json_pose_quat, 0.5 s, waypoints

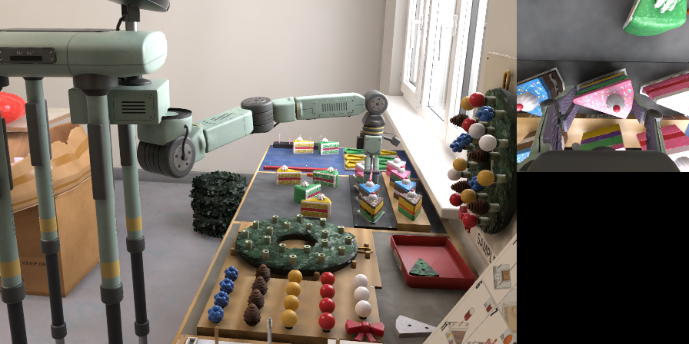R 821 300 50, 0 0 -100, 15 99 0, 83. Base. Camera 412 -1306 553, 3 96 -29, 100 -3 1
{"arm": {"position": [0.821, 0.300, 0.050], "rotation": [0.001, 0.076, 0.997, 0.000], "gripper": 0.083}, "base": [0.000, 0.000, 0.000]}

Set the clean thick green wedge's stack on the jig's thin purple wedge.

{"arm": {"gripper": 0.098}}
